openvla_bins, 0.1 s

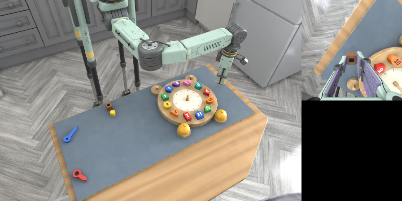R 345 -111 1108, 0 65 76, -41 69 -60, 25. Base. Camera 838, 0 -66 -75

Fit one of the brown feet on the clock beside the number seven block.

112 119 126 128 143 144 33 128 128 128
